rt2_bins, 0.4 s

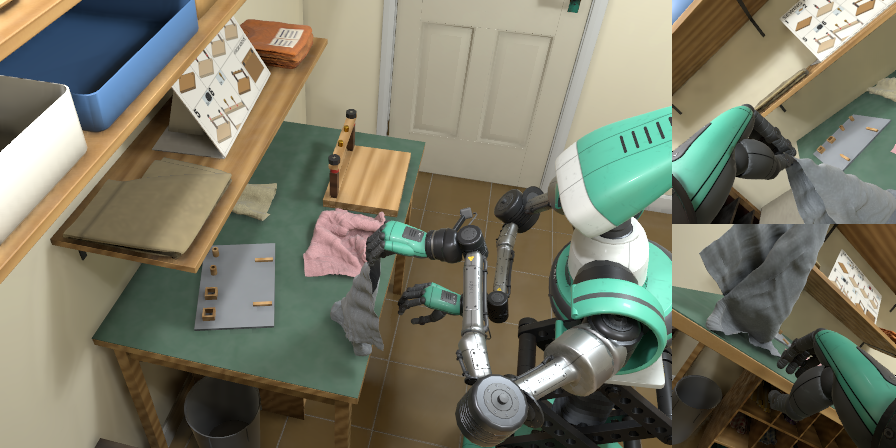R 443 -5 24, 67 1 -75, 75 0 67, 31, tips 15 24 124, 21 70 125, 4 70 125, -12 70 122, -28 72 109. L 523 93 322, 56 -4 -83, -82 7 -56, 0, tips 13 -43 124, 21 -49 125, 4 -48 126, -13 -47 122, -28 -49 110. Base. Camera 360 1049 1286, 19 -71 -67, -97 -26 0

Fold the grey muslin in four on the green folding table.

0 128 128 128 128 128 128 173 128 128 128 128 128 128 128 128 128 128 128 128 128 128 128 128 128 134 128 128 128 255 128 128 128 128 128 128 128 128 128 128 128 128 128 128 128 128 128 128
